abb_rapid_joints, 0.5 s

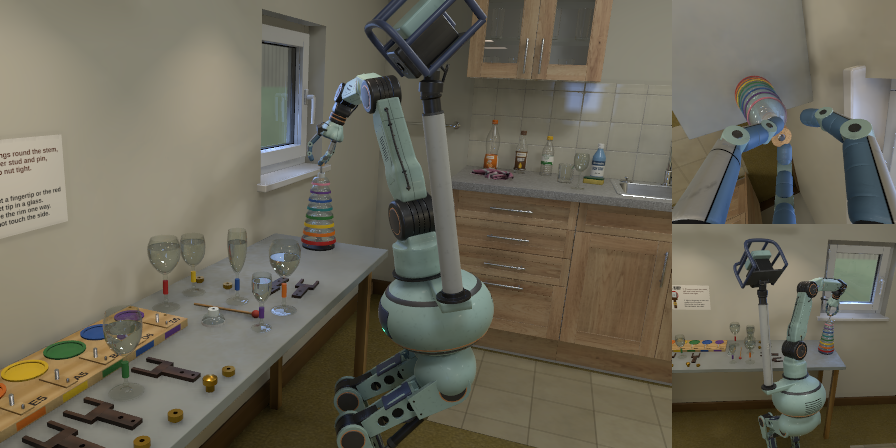R joints 76 15 81 32 75 -18, 236 -476 328, 36 -3 -93, 41 -89 19, 28, tips 0 -9 148, 25 14 147, -24 15 147. Torso joints 154. Base. Camera 244 1582 611, -4 -97 -24, -100 3 4
MoveAbsJ [75.9,15.2,81.0,31.8,75.4,-18.3], vmax, fine, tool0;
g_MoveTo 28.0;
Set_thumb [0.0,-8.9,147.8];
Set_index [24.8,14.1,146.5];
Set_middle [-24.4,14.8,146.5];
Set_torso [154.4];
Set_base [0.0,0.0,0.0];

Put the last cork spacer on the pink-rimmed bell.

MoveAbsJ [75.5,15.4,83.3,32.1,73.2,-19.3], vmax, fine, tool0;
g_MoveTo 13.5;
Set_thumb [0.0,-5.2,146.3];
Set_index [25.0,14.2,147.0];
Set_middle [-18.6,10.0,144.1];
Set_base [0.1,0.0,0.0];
